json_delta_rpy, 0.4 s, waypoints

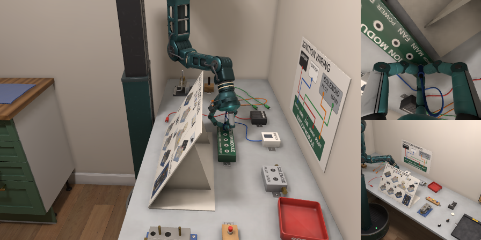R 228 -269 892, -1 3 -100, -23 97 3, 14, tips 0 -15 135, 13 7 136, -14 8 136. Base. Camera 20 -1233 1490, 3 87 -50, 100 -5 -3

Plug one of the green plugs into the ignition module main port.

{"arm": {"position": {"x": -0.1, "y": -0.1, "z": 52.4}, "rotation": {"roll": 0.0, "pitch": -0.1, "yaw": 0.0}, "grip": 0.17, "thumb": {"thumb_x": 0.0, "thumb_y": -6.2, "thumb_z": 1.0}, "index": {"index_x": 4.4, "index_y": 2.7, "index_z": 0.0}, "middle": {"middle_x": -4.5, "middle_y": 2.7, "middle_z": -0.1}}, "base": {"forward": 0.1, "left": 0.0, "turn_left": 0.0}}
